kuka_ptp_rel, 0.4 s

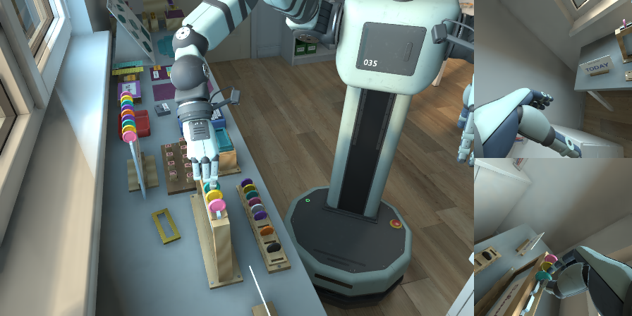R joints 129 11 -17 70 -42 -20 -23, 652 -252 949, 10 7 -99, 82 56 12, 4, tips 12 27 104, 13 53 106, 5 36 59, -8 34 54. L joints 152 20 46 98 52 -18 -15, 545 137 1072, 0 0 -100, -100 0 0, 81, tips 13 10 103, 18 -89 104, 3 -89 105, -11 -90 102. Torso joints 645. Base. Camera 1090 1 1395, -72 -33 -62, -39 92 -3

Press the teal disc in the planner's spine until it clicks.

R: PTP_REL {A1 -0.38, A2 -0.06, A3 1.23, A4 -4.99, A5 -0.04, A6 -5.68, A7 2.54}
R: GRIP(13.2)
R: SET_thumb({thumb_x -0.1, thumb_y -7.3, thumb_z 0.0})
R: SET_index({index_x 0.2, index_y 4.7, index_z -0.9})
R: SET_middle({middle_x 0.0, middle_y 0.1, middle_z 1.4})
L: PTP_REL {A1 -0.04, A2 -0.04, A3 -0.01, A4 -0.08, A5 -0.01, A6 -0.02, A7 -0.03}
